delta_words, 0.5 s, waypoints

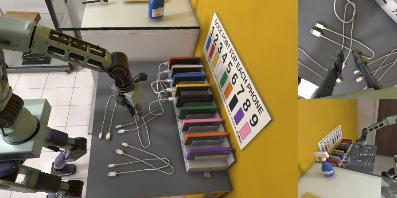R -28 715 471, 18 98 1, 83 -15 -54, 25. Base. Camera 802, 3 79 61, 100 -4 0

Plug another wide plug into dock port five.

R left 28 down 19 near 20 tipnear 6 cw 28 tipleft 16 B500500500
